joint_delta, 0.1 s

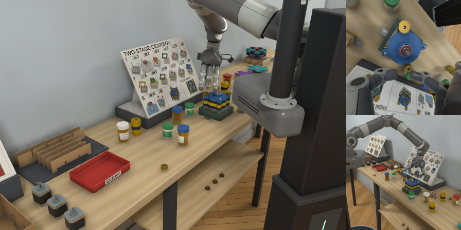R joints -43 66 -61 99 43 86 135, 581 50 129, -15 16 -98, -90 39 20, 27, tips 0 -26 158, 30 125 157, 0 24 160, -30 124 157. Torso joints 894. Base. Camera -662 644 647, 85 -29 -44, -32 -95 1

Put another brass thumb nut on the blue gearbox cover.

R540473536478480460346501t500500500i500500500m500500500r500500500 B500500500
